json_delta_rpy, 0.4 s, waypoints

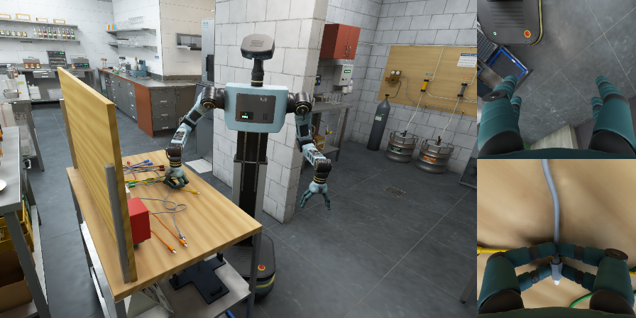R 243 -386 845, 5 -1 -100, -22 -97 0, 0, tips 19 -8 107, 19 8 106, -19 13 108, -19 -13 110. L 271 339 835, 0 0 -100, 0 100 0, 112, tips 19 66 131, 19 -66 131, -19 -66 131, -19 66 131. Base. Camera 1418 -18 1540, -92 -4 -39, -6 100 5

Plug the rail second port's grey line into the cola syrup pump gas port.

{"right": {"position": {"x": -0.1, "y": 0.1, "z": -0.2}, "thumb": {"thumb_x": 0.0, "thumb_y": 2.5, "thumb_z": -1.3}, "index": {"index_x": 0.0, "index_y": -4.4, "index_z": -2.2}, "middle": {"middle_x": 0.0, "middle_y": -9.4, "middle_z": -4.8}, "ring": {"ring_x": 0.0, "ring_y": 10.5, "ring_z": -6.3}}, "left": {"position": {"x": -0.1, "y": 0.2, "z": 0.0}, "thumb": {"thumb_x": 0.0, "thumb_y": 0.1, "thumb_z": 0.0}, "ring": {"ring_x": 0.0, "ring_y": 0.1, "ring_z": -0.1}}}
